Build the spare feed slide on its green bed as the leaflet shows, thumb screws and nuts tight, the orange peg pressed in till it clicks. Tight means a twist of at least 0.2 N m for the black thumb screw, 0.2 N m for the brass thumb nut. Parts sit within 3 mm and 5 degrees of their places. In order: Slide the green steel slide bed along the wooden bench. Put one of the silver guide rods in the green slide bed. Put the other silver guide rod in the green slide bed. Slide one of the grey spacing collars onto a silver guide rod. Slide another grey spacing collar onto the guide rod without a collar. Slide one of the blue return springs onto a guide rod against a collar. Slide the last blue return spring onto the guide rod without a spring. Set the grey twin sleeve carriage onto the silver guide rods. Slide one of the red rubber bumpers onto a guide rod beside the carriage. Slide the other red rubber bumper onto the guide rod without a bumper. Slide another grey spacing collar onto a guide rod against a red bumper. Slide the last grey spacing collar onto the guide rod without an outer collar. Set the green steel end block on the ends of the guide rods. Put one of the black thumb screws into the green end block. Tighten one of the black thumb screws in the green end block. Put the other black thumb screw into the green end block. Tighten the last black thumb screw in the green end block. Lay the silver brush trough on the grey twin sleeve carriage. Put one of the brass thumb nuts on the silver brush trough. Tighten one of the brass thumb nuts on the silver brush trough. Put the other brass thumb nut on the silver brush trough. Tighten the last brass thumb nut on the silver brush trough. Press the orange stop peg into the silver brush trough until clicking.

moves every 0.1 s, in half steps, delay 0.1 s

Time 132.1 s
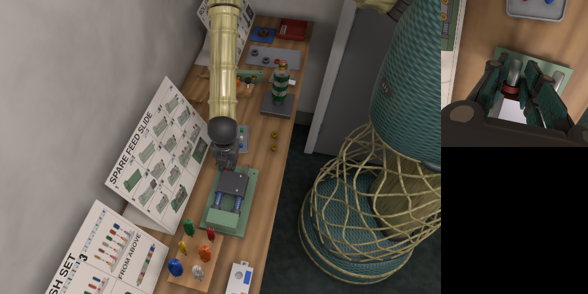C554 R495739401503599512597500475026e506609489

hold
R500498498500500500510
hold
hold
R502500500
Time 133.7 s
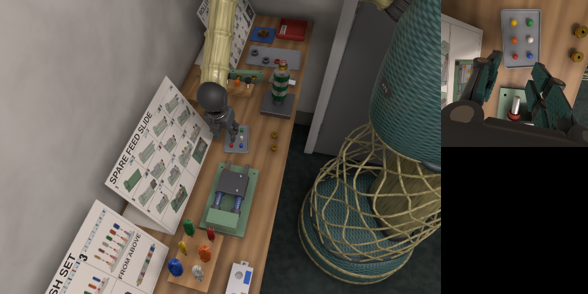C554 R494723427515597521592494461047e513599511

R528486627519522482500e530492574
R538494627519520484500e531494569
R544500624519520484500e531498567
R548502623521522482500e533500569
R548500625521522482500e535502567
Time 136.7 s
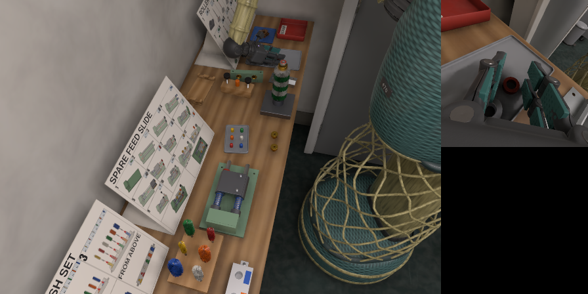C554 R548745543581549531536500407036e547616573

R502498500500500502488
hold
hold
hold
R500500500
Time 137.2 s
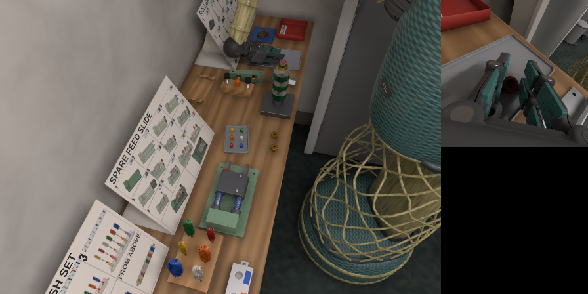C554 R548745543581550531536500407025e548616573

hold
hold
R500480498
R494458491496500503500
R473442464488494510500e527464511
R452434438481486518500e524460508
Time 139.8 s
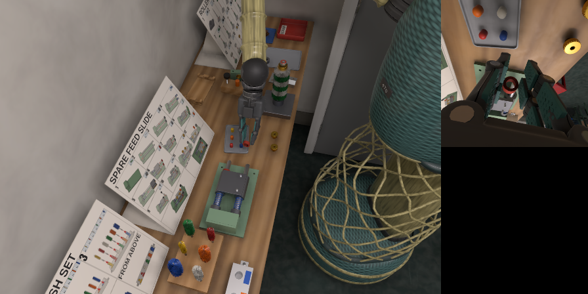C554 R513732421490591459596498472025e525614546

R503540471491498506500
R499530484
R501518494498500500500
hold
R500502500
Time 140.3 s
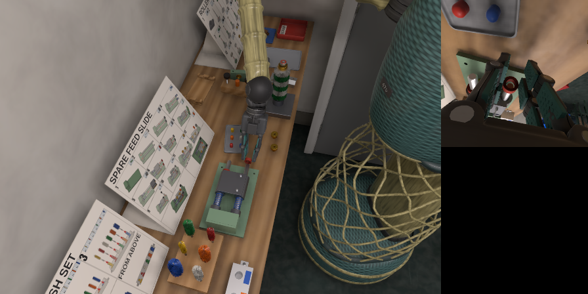C554 R514741413487587452597501475025e520627543

hold
hold
hold
R502500498
R500502492
R500504490
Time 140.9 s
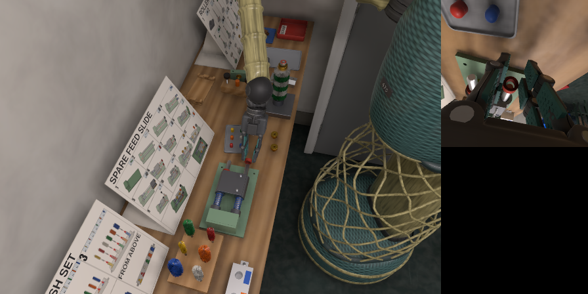C554 R514742413487587452597501475025e520627543

R500502488
R498500488
R498500488
R499500492
hold
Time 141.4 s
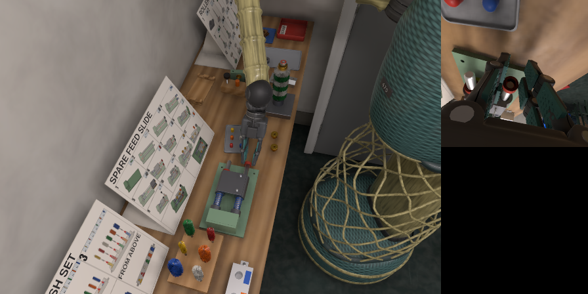C554 R513742410487587452597501475025e519628540

R499500496
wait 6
R500500500
hold
hold
hold
hold
R500500498
R499498496
R499500496
hold
hold
hold
hold
R499500496500500500494
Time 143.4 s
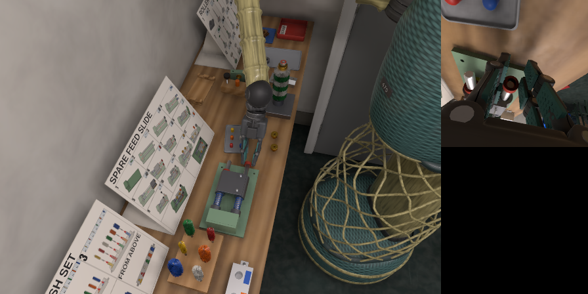C554 R513742410487587452597501475025e518628539

hold
hold
hold
hold
hold
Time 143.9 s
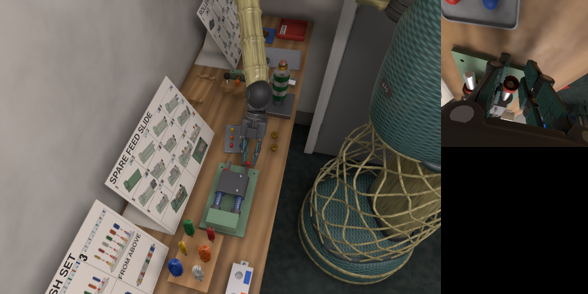C554 R513742410487587452597501475025e518628539

hold
R499500496
R499498492
R498498488
R498500488500500500504
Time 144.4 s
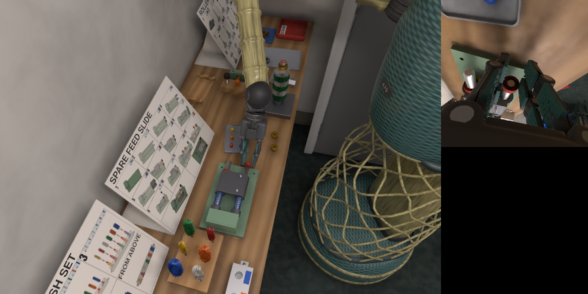C554 R513742408487587452597501475026e518628538

R498500488
R498500488
R498498488
R498498488
R496500489
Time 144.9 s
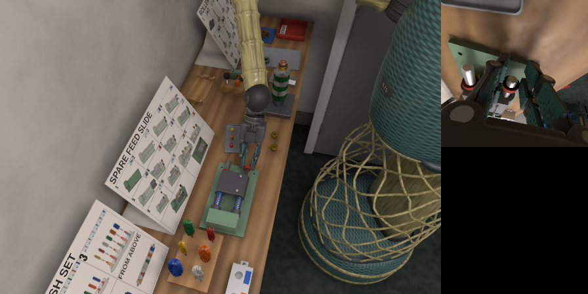C554 R512742405487587452597501475026e516628535

R496500489
R498498488
R498498488
R498500488
R498500488
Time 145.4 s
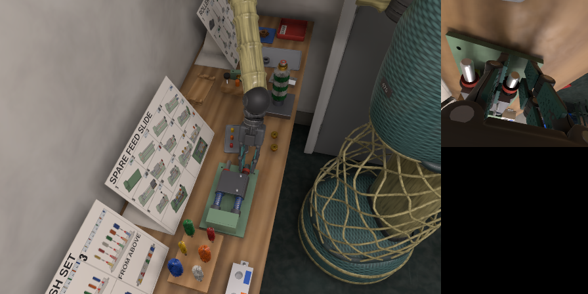C554 R511742402487587452597501475026e515628532

R496500489
R496498489
R498498488
R498500490
R499500492
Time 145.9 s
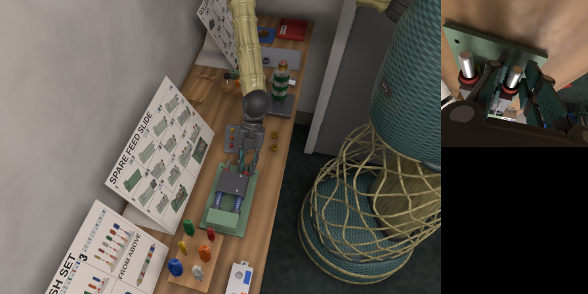C554 R511742399487587452597501475026e513628529

R499498494500500500500
hold
hold
R500500500
hold
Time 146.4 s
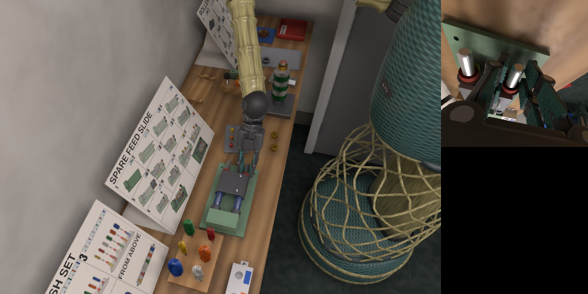C554 R510742398488587452597500475026e513628528

R500500500500500500510
hold
hold
hold
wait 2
R500484500
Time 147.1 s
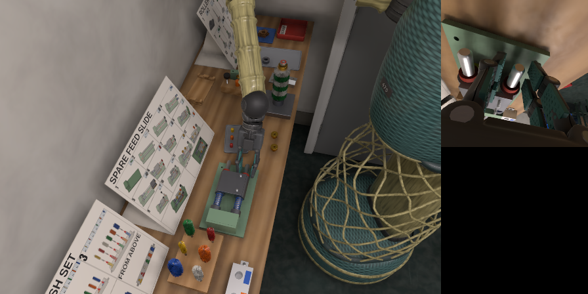C554 R510742399487587452597500475036e513628528

R499466504
R494450523506498501500
R489440549514496501517e523412514
R481440581523492502500e535398526
R475446606529490503500e545396534
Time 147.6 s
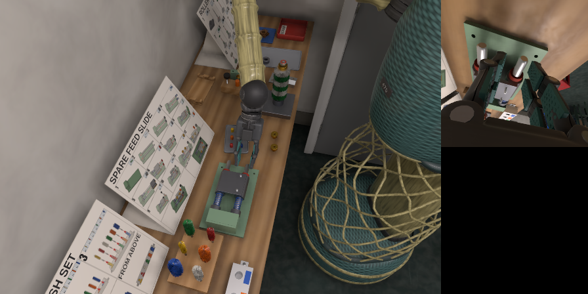C554 R509732404487589456597502477036e516616531

R471448615531490504500e548410538
R473452615533490504500e548426540
R475454617535490502500e550434539
R480460620535490502500e550444537
R491474626535488504500e547454536
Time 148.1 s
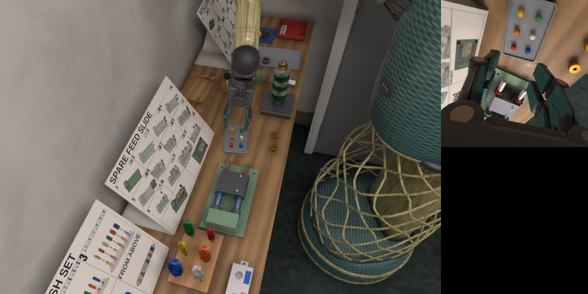C554 R502718435487597481599511488053e530593543

R502490630535488504500e543464533
R508498631537490503500e540472531
R512500630537490503500e538476527
R512500630537488503500e537476525
R512498628537488503500e535480526
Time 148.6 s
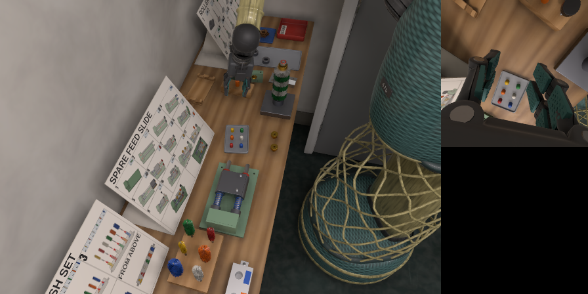C554 R503715471484598511599515503053e543585554

R510500628535490504500e535480524
R510500630535490504500e537480524
R512498630537490503500e534484520
R512498630537490503500e532484516
R512498630537490503500e527488515
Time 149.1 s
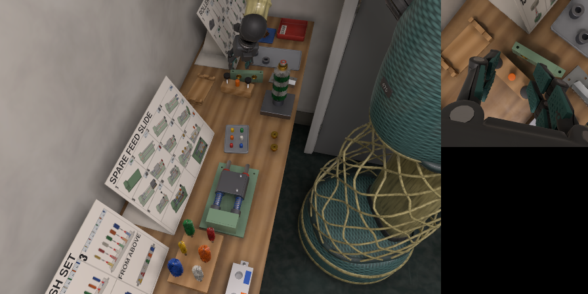C554 R506715506479590539597515518053e555580563

R512498630537488503500e528488517
R512498628535488504500e525488512
R514498628536490505500e517492505
R521506624538490505500e505500503
R529520609537488503500e488516500
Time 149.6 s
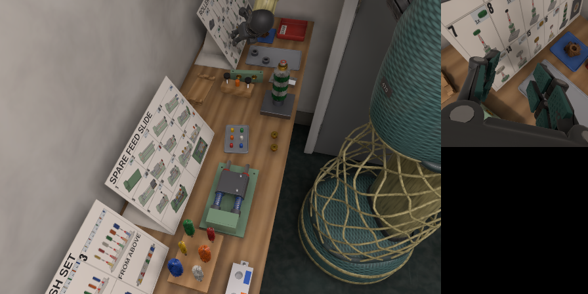C554 R509715542471572562594510532053e564577568

R541544566533490504500e470554514
R553564524525492503500e454588517
R554566504521494502500e447590508
R545556500517496503500e443574490
R534540498511496502500e457554486
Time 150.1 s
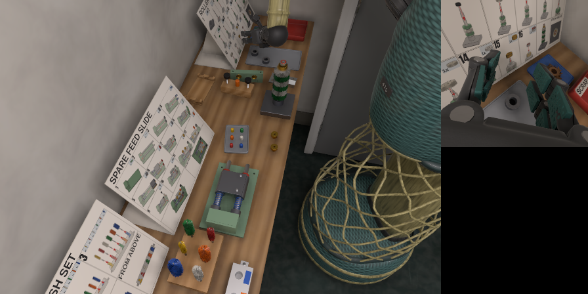C554 R521728558463553576591503542053e556592571

R518518497506498501500
R506504499502500500500
hold
hold
R498522498500500498485
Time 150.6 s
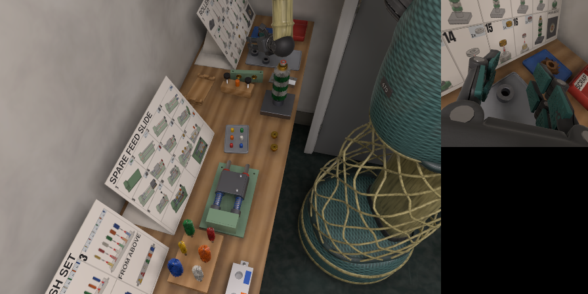C554 R526734558461549578590501543053e550600569

R496546499
R496546499e479546498
R498534500
R502518500
R502506498
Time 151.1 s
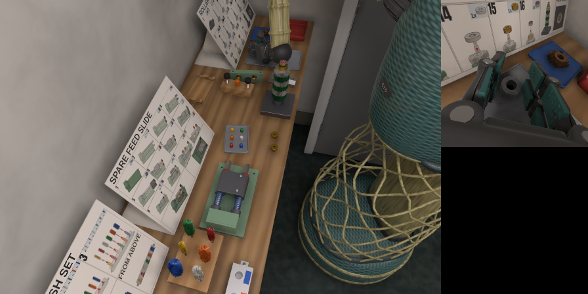C554 R525743558462549579590501543038e545608568

hold
hold
R502500500500500500462
hold
R500498498
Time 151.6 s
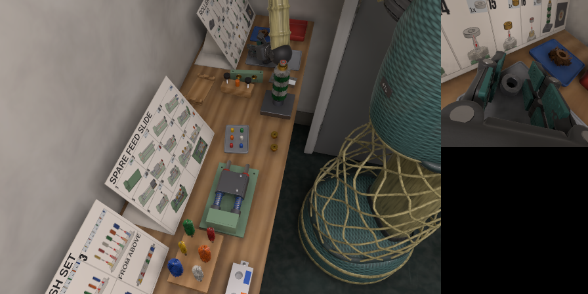C554 R525744558462549578590501543036e545609568

hold
hold
hold
R502482500
R498464498
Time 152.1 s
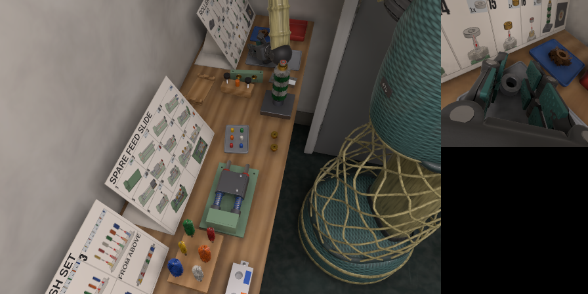C554 R525744558462549578590501543032e545609568

R484446499494502499500e510424478
R467432500487504498500e501384443
R455420498486506499500e501358418
R446414496481508497500e507348395
R446420484475512497500e526362410
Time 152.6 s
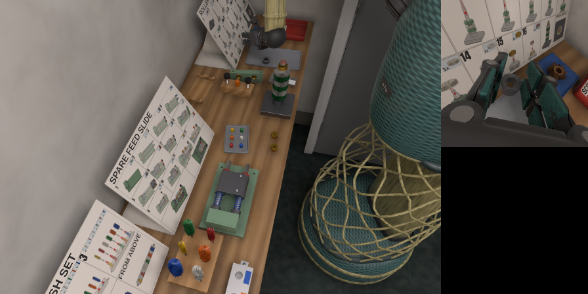C554 R517727558464557574591504541032e546585558

R454444439469514496500
R463472399465514497500
R467490380463512497500e514476489
R472498373460512495500e508492500
R476500372460512495500e503500506
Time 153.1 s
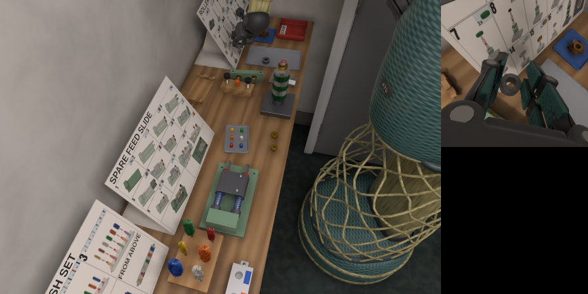C554 R506717535474579556596512527032e552563544

R478500372461512497500e497508505
R477502370461512497500e491514506
R475502370460512495500e487520507
R475502370460512495500e483526509
R476502372461512497500e480532510
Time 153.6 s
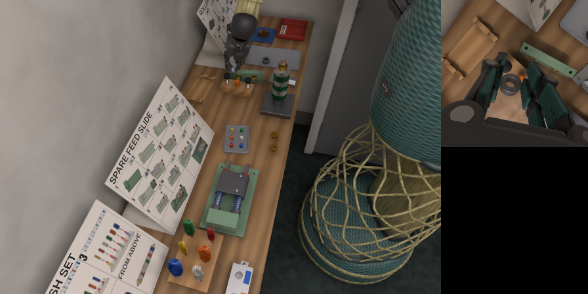C554 R499717500483595527598515511032e550564543

R476500372461512497500e477536508
R477500370460512495500e473542507
R480504372460512495500e468546504
R484510373461512497500e465548498
R499526376461512497500e460550491
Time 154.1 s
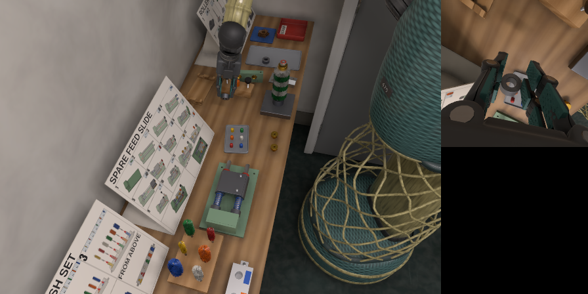C554 R493717464488599495599512494032e542574543

R514542379461512497500e452558483
R520552382463512497500e448562475
R523556386463512497500e447566469
R525554394465510496500e451578479
R523550406471508497500e457596498
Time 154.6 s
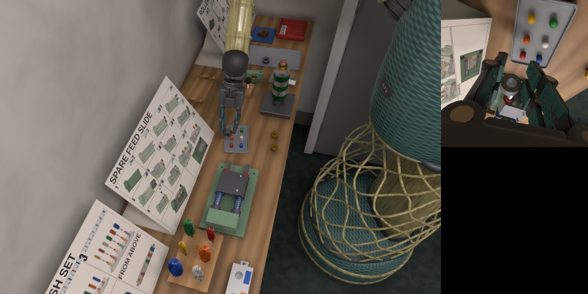C554 R496729432488592463598504480032e528588535

R514548432480506500500e467596506
R506544458488504500500e477580508
R502534477494502499500e487556505
R500522488
R499510494
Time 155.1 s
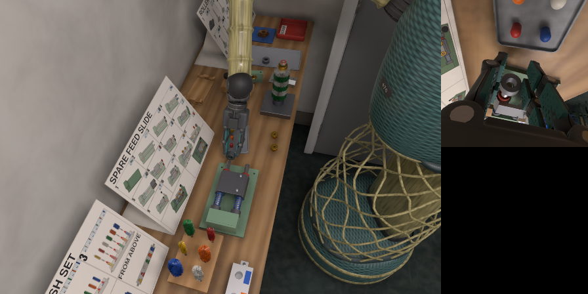C554 R499741418488587452597500476032e519609534

hold
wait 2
R502500498
R501502496
R500504492
R498502490
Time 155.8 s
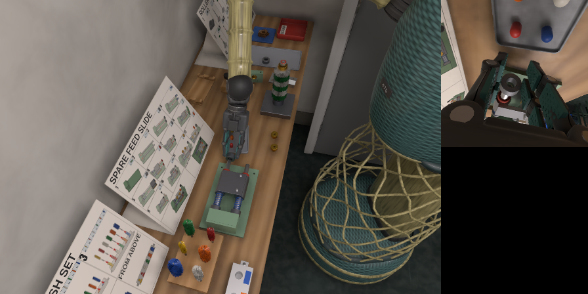C554 R498742417488587452597500476032e518611533

R498500490
R498500488
R498500488
R498498488
R498500488
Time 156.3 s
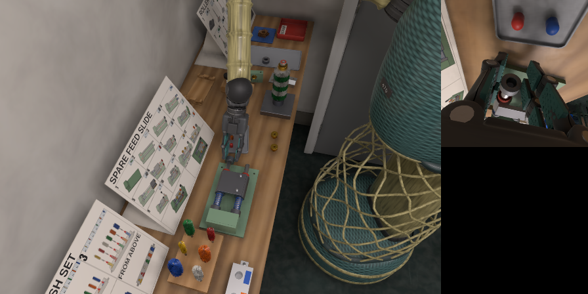C554 R498742414488587452597500475032e517612531

R498500488
R498500488
R498500488
R498500490
R498500490
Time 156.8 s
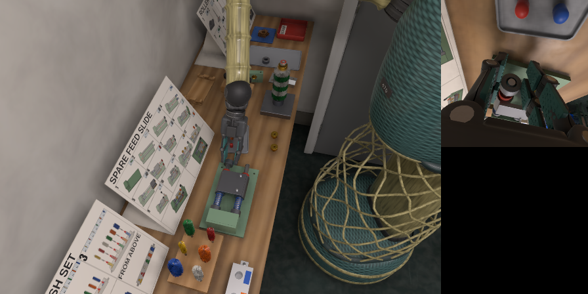C554 R497742412488587452597500476032e516612528

R498500488
R498500488
R498500488
R498500488
R498500490
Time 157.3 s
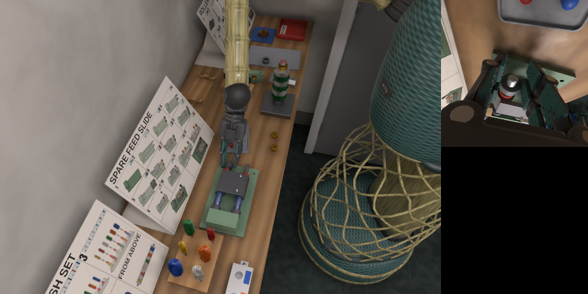C554 R496742409488587452597500476032e515612526

R499500492
R499500494
hold
hold
R500500498500500500510
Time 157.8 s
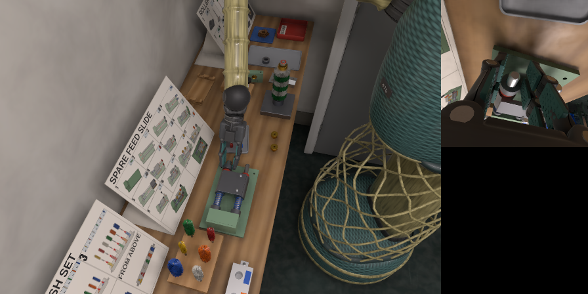C554 R496742407488587452597500475032e514613524

hold
hold
hold
hold
hold
R502478500
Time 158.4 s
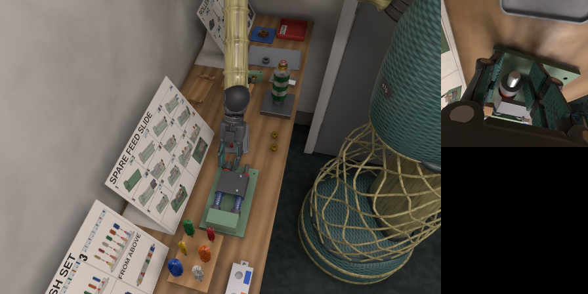C554 R496742406488587452597500475042e514613524

R503456506502500500511
R510442533509504494500
R518434564518508488500e536402509
R525432589525512483500e549410531
R532438606528514476500e554430551
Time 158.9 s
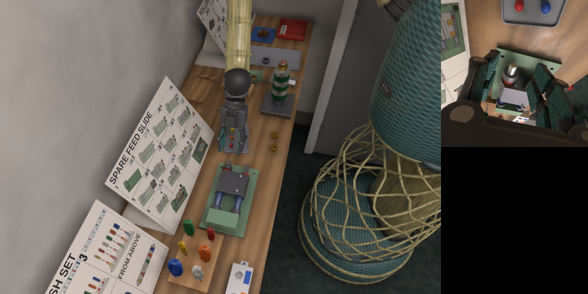C554 R499728416491591461596497471053e519597525

R534442614532516474500e556448561
R534446616534514475500e554458559
R535464620534514475500e546470550
R538482623536516473500e538478538
R536496627538516473500e530484527
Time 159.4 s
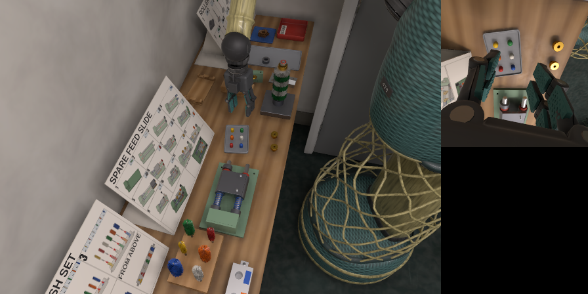C554 R508715448508599488588487455053e535582541

R537500629538516473500e524486522
R537500629538516473500e519488517
R538500627538516473500e516488511
R538500627538516473500e514490508
R536500627538516473500e509492504
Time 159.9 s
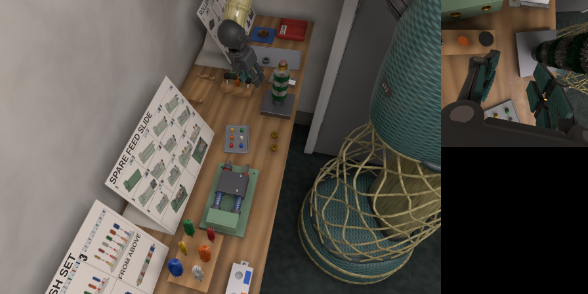C554 R519715484533593517576484437053e543579549

R536504627538516473500e502496500
R536512625536516473500e493504495
R533528622536516475500e478518490
R533546618536514475500e463538485
R532558614534512475500e456550482
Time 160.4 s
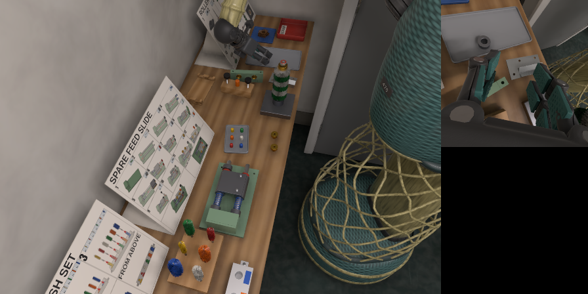C554 R529720518558573536561489422053e544580551

R531558610534512477500e454558484
R528550596531512480500
R522540575524510485500
R512522542513504492500
R505506513
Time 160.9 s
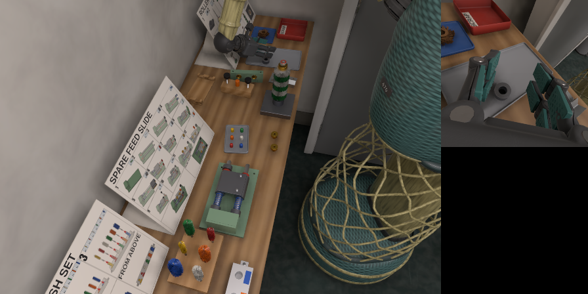C554 R536733543575550543550499414053e533594548

R502500500
hold
hold
hold
R498524500502500500489e489524498
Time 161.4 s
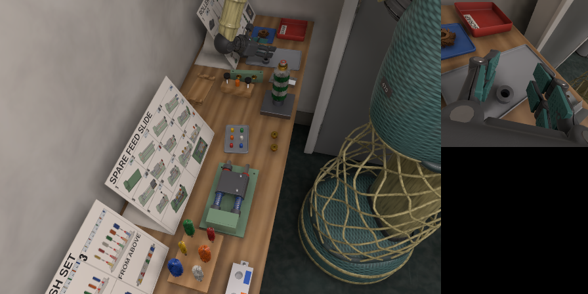C554 R536734544575550544551499414053e532595547

R496548501502498500500e478542494
R498548500
R500534498
R502518498
R502506500
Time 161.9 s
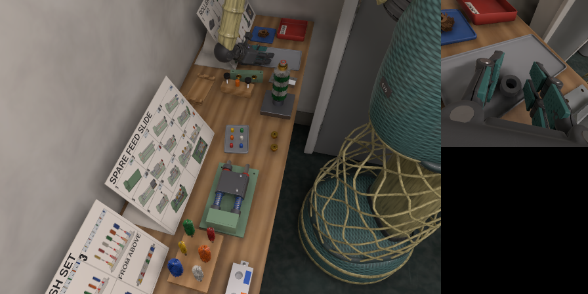C554 R535743544575549545552500414042e528603545

R500502500
hold
R500500498500500500460
R502498498500500500460
R502498498500500502460
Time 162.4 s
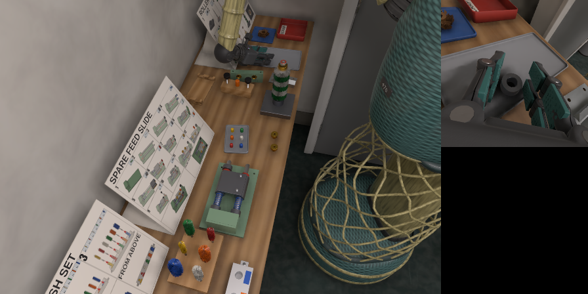C554 R535744544575549545552500414033e527604545

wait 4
R500498500
hold
hold
hold
R500482498
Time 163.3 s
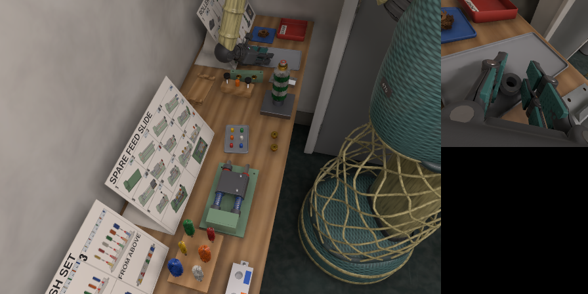C554 R535744544574550545552500414032e528604545

R497462493498500500500e516470507
R479444465489496508500e529450513
R460434438480490514500e537436513
R446428419473486519500e541432511
R440430410469486520500e541438513
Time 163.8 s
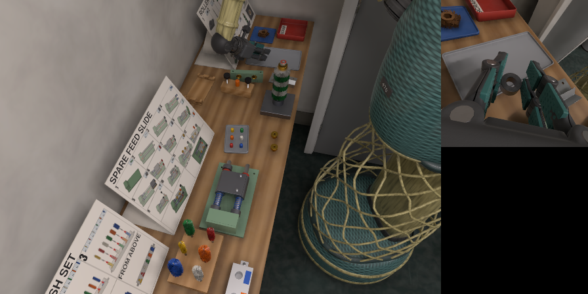C554 R529731535567560543557496418032e533593548

R441436405468486522500e539450515
R445446401468486522500e536462516
R458466386466484525500e525480512
R470486373464484525500e514490512
R477498370462484525500e503502507
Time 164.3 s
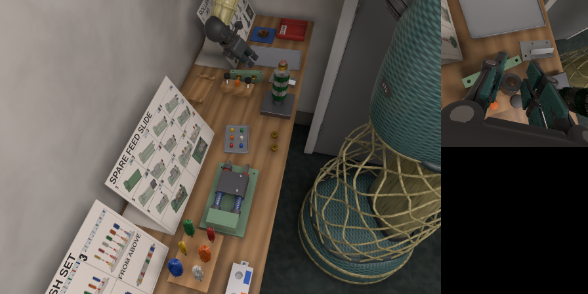C554 R515717510548582531569487429032e543580550

R479502368462484526500e497508505
R481502367462484527500e494512501
R481502367460484528500e491514498
R481502367460484526500e485516495
R483504367460484526500e479518488
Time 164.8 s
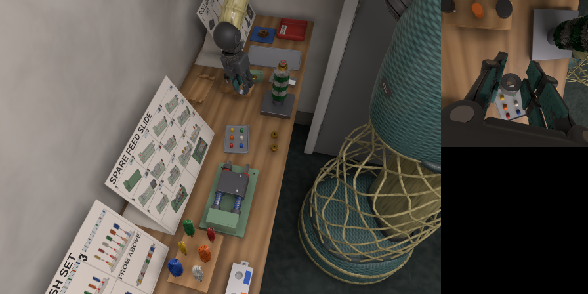C554 R508717470519598503584485448032e541581549

R496520371462484526500e472524479
R509536376462484526500e463528468
R521546386464486525500e457528457
R525550396468486524500e453522444
R529550405469486520500e454536450
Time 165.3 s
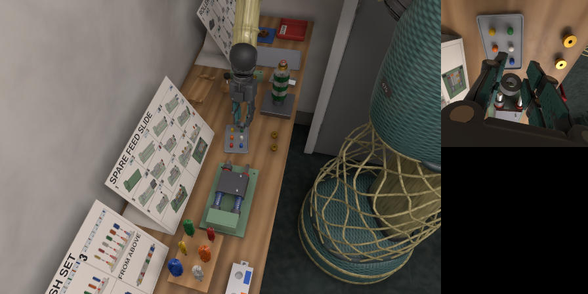C554 R509725436497596473594493465032e531586539

R528546413472488515500e459580489
R524544424476490515500e464608515
R514546442482494512500e472616524
R506544458487496507500e480604524
R501536475e488574510
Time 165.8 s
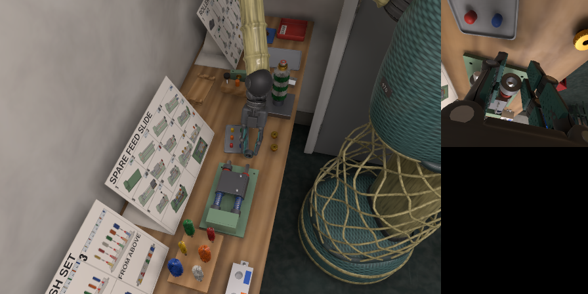C554 R514737416488588454597500475032e520607534

R500526488
R501516496
R502504498
hold
hold
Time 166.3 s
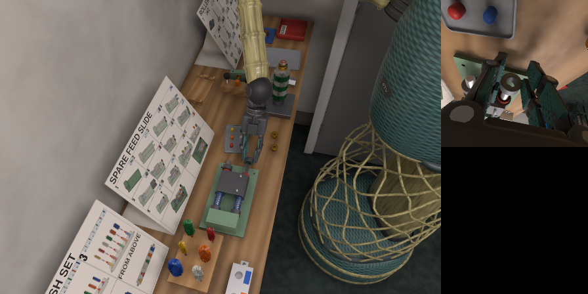C554 R514742413488587452597500476032e518617535

hold
R499500496
R499500492500500502500
R498500490
R498500490
R496500491
